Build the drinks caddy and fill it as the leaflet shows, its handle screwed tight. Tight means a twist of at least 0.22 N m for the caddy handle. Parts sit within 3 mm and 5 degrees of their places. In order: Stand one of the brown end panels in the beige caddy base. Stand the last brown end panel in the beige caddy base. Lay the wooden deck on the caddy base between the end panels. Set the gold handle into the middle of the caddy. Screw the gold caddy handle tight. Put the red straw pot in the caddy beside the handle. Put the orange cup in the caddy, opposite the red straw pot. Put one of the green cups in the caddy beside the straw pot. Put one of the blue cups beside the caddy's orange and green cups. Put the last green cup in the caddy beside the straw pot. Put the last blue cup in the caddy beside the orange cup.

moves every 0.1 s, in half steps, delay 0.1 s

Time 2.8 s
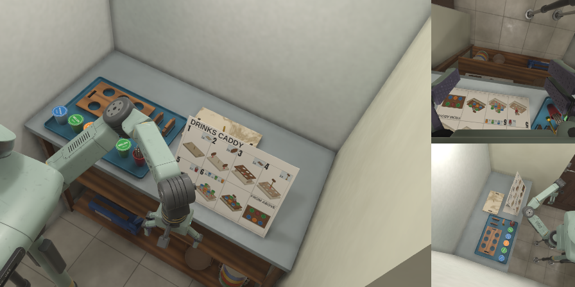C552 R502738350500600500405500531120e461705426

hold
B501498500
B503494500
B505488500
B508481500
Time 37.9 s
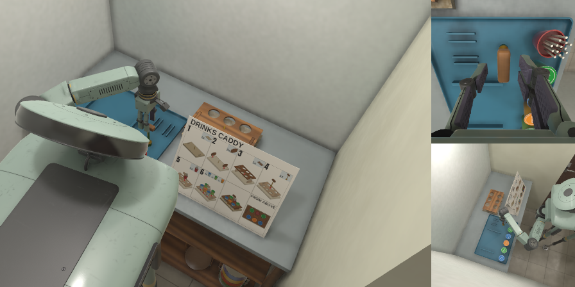C552 R472771478500600500453500412048e393721435

R500516500
hold
hold
R500500500500500500470
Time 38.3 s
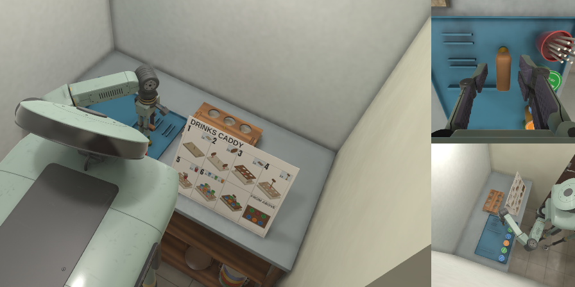C552 R472774478500600500453500412048e392722435

hold
hold
hold
hold
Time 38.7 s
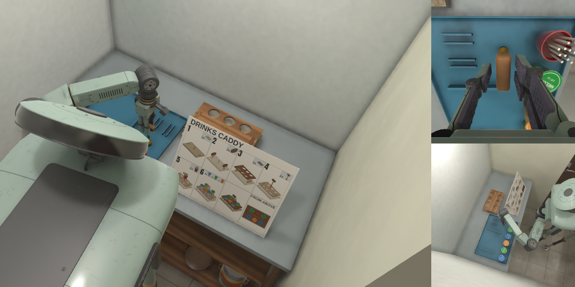C552 R472774478500600500453500412032e392722435

hold
hold
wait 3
R502478499500500500490
R505456502500500500490
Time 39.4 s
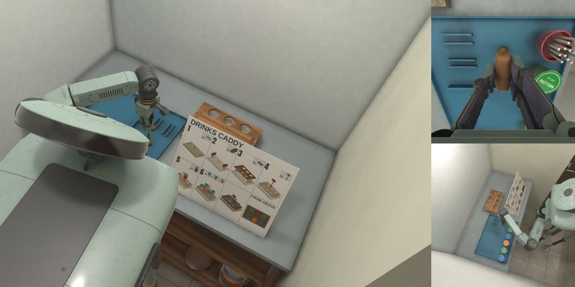C552 R472774478500600500453500412020e393721435

R523442505500496500490
R543436508500490500500
R567436515500480500500
R582444518500472500500
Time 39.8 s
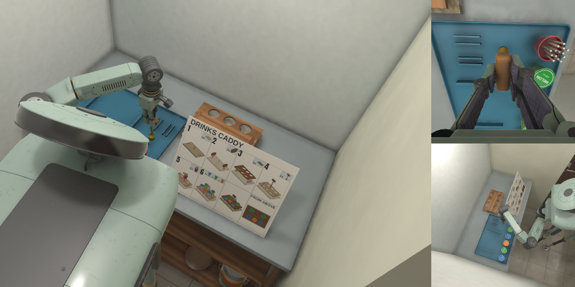C552 R476763479500600500456500410019e397716438

R594452521500470500500
R598460521502470499500e585482557
R601468522502468499500e587492557
R601478522502468499500e590488547
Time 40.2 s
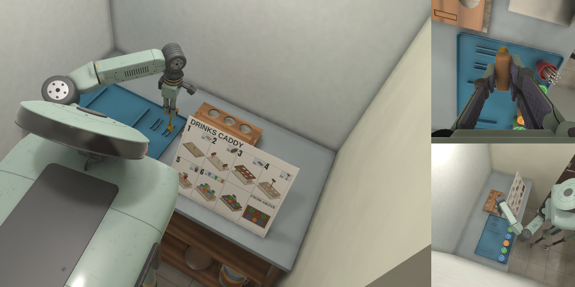C552 R498751483500600500478500402019e419707451

R605484523500468500500e595502550
R605488523501470497500e598506545
R605496523501470497500
R605498523502468499500
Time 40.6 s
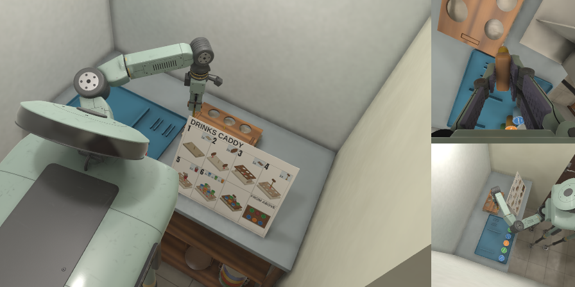C552 R517748488500600499499499400019e434707459

R600502521502470499500
R589506520502474499500
R569508516502484499500
R549510513502492499500
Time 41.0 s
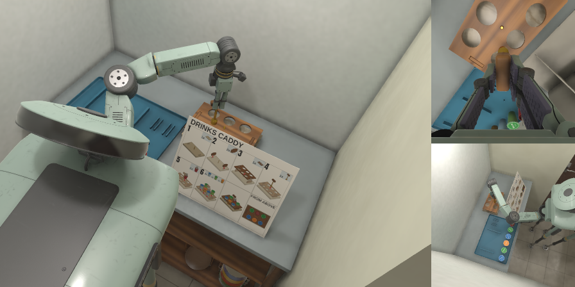C552 R538749492499600499520499402019e456706462

R523506507
hold
R500500500
hold
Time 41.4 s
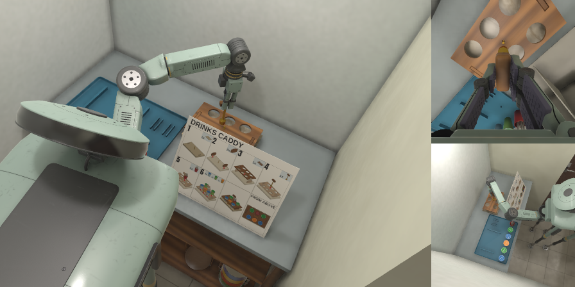C552 R545750494499600500524500403019e462707463

R501502502
R510510503
R520520504
R520526504
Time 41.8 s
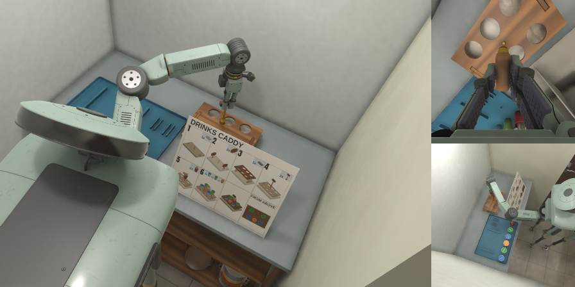C552 R546751494500600500524500403019e463707463

R512528504
R503524501
R500520500
R500518500
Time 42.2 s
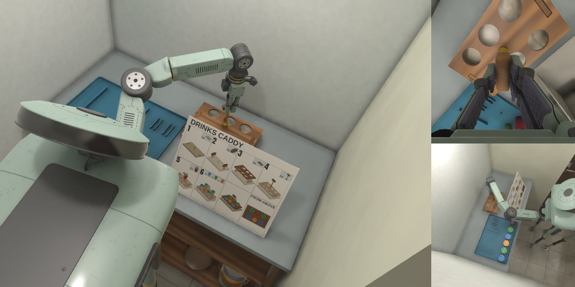C552 R549756495499600500524500403019e465710464

R500516500
R500510500
hold
hold
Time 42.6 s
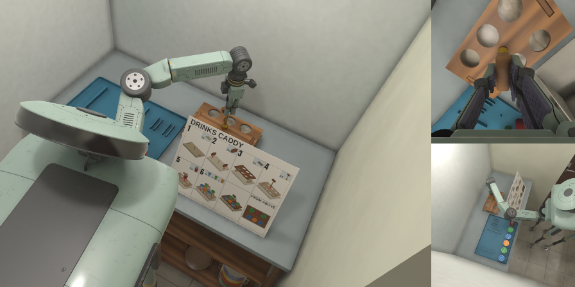C552 R549759494500600500524500403019e465711465

R501506502500544500500
R501506502499588498500
R501506502499610498500
R501506502500610500500
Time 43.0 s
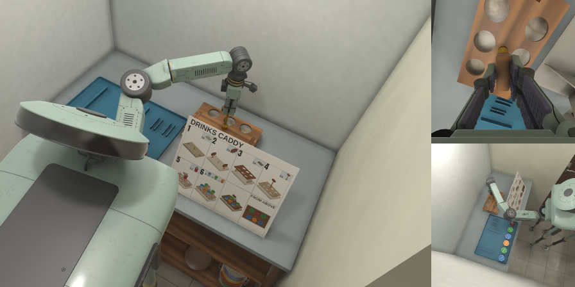C552 R549759494500600500475500403019e465714466

R501506502500612500500
R501506502500610500500
R503506501500610500500
R502506499500610500500
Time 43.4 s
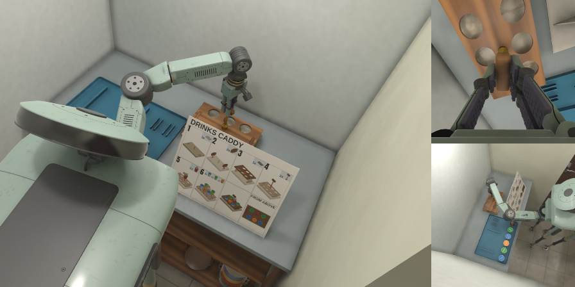C552 R549759494500600500413500451019e465717467

R500506500500612500500
R500506500500610500500
R500506500500610500500
R502506499500612500500
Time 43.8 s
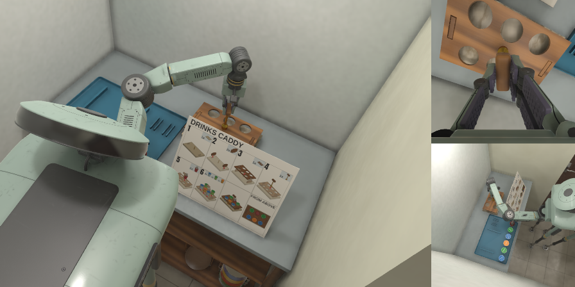C552 R549759494500600500402500518019e465720468

R502506499500612500500
R500506500500602500500
R500506500500566500500
hold
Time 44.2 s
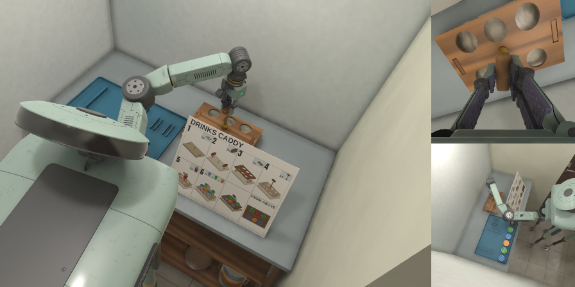C552 R549759494500600500440500580019e466723469

hold
hold
R502506499500502500525
hold
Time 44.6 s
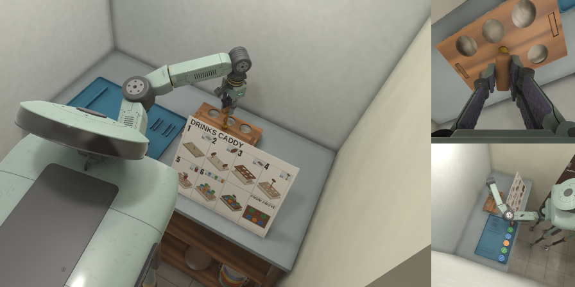C552 R549759494500600500444500583021e466723469

R500504500500500500500
hold
hold
hold
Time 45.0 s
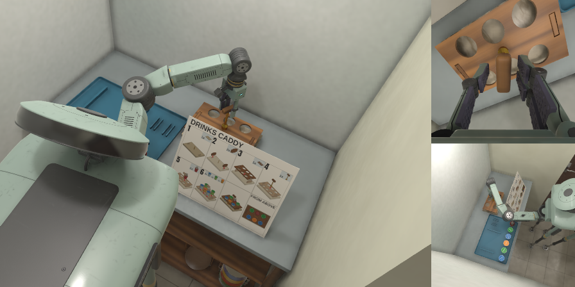C552 R549760494500600500444500583044e466723469

R500500500500476500523
R500500500500434500500
R500498500500404500500
R500500500500396500500
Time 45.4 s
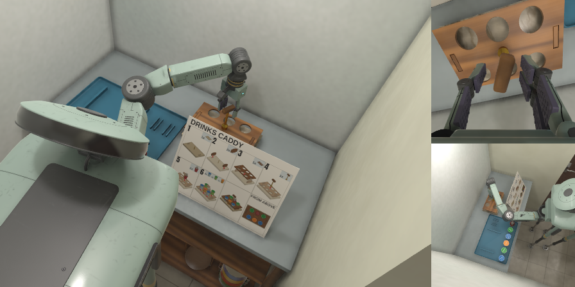C552 R549760494500600500421500562056e465723469

R500500500500394500500
R500500500500392500500
R500500500500394500500
R500500500500392500500
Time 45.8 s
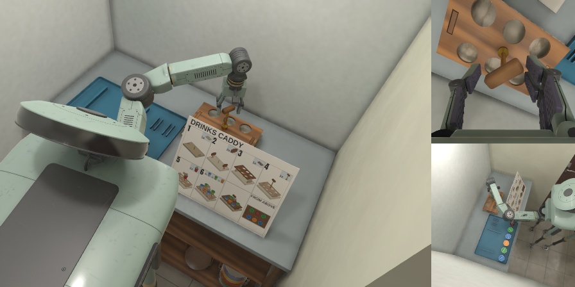C552 R549760494500600500401500488067e465720468

R500500500500394500500
R500500500500394500500
R500500500500392500500
R500500500500392500500
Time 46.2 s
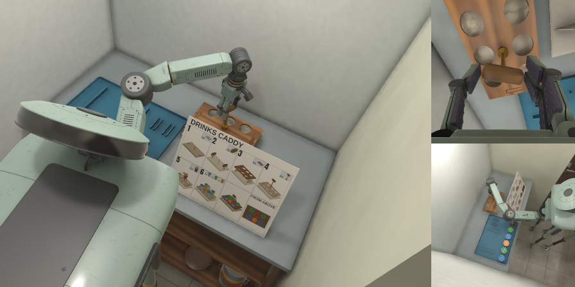C552 R549760494499600500446499416067e465716467

R500500500502394499500
R500500500502392499500
R500500500500394500500
R500500500499392498500
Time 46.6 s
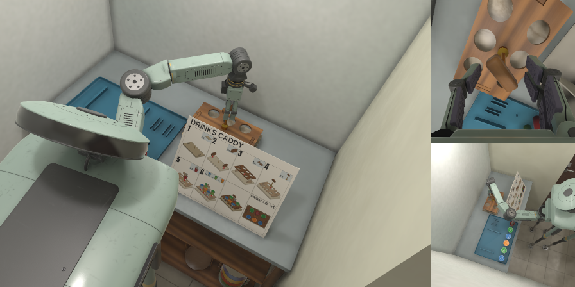C552 R549760494500600500512500401067e464713466

R500500500500394500500e498488494
R498498501500392500500e500500500
R500500500500392500500
R500502500500394500500e500498500
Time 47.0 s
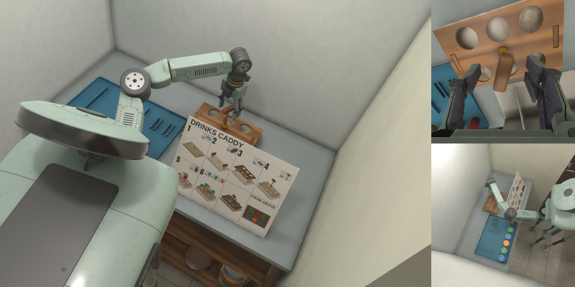C552 R549760494500600500579500438067e464710465

R500500500500394500500e499506503
R500500500500392500500
R500500500500392500500e501504502
R500498500500392500500e501506502
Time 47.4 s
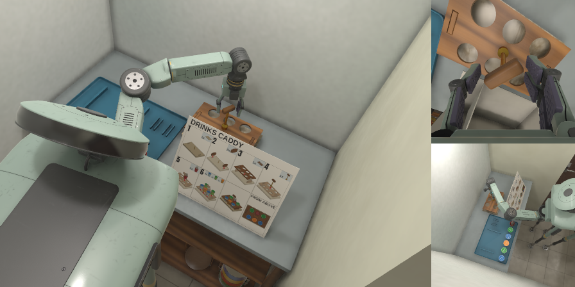C552 R549760495500600500599500511067e464710465

R500500500500416500500
R501500502500458500500
R500500500500488500500
hold
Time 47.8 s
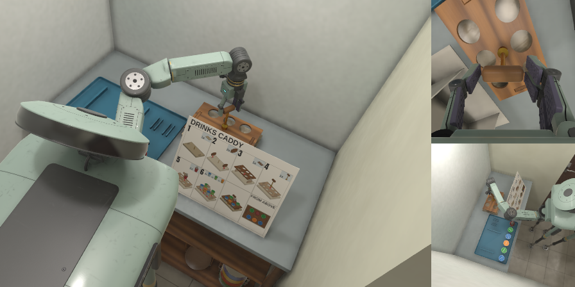C552 R549760495500600500583500556067e464710465

R500500500500500500487
hold
hold
hold
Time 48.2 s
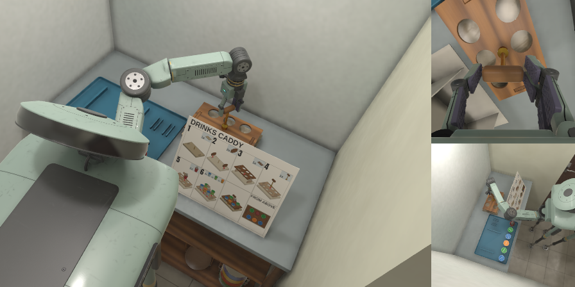C552 R549760495500600500582500557056e464710465

hold
hold
R500502500500524500490
R500502500500566500490
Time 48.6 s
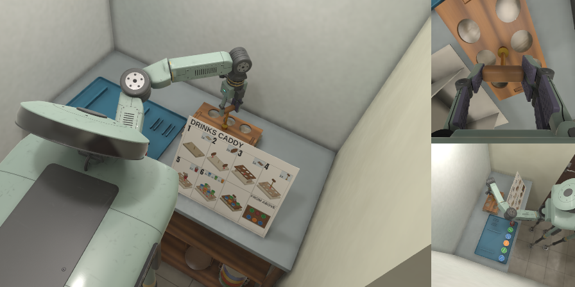C552 R549760494500600500583500555055e464710465

R500502500500596500490
R500502500500606500500
R500502500500610500500
R500502500500608500500
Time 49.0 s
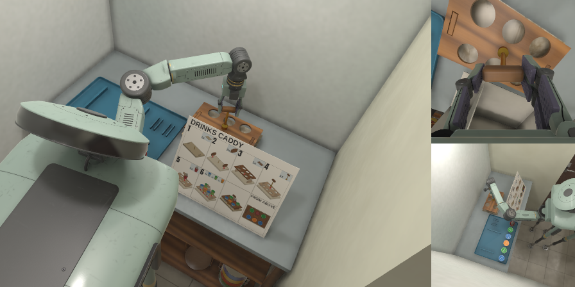C552 R549760494500600500600500490055e464713466

R500502500500608500500
R500502500500608500500
R500502500500608500500
R500502500500608500500
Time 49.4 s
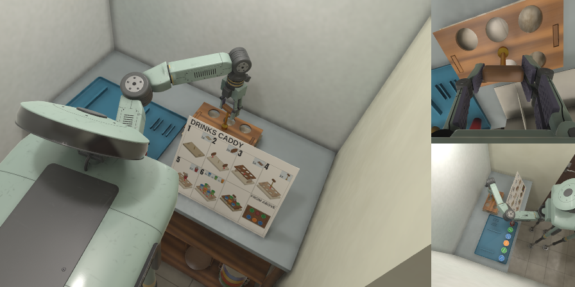C552 R549760494500600500556500417055e464718467

R500502500500608500500
R500502500500610500500
R500502500500608500500
R500502500500606500500e498502501
